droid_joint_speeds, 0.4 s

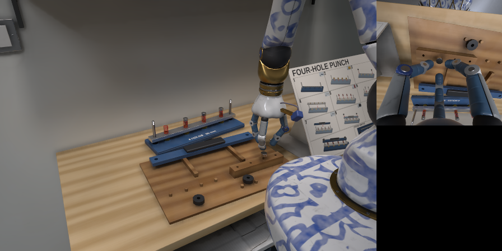R joints -14 24 -23 135 22 24 -92, 383 -35 92, 1 0 -100, 43 90 0, 27, tips 0 -22 147, 19 11 147, -18 11 146. Torso joints 569. Base. Camera -121 462 488, 80 -40 -44, -46 -89 -4

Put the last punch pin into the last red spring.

[0.03, 0.03, 0.04, 0.00, 0.03, -0.04, -0.03, 0.81, 0.000, 0.000, 0.000, 0.000, 0.000, 0.000, 0.000, 0.000, 0.000, 0.000, 0.000, 0.000, 0.000]
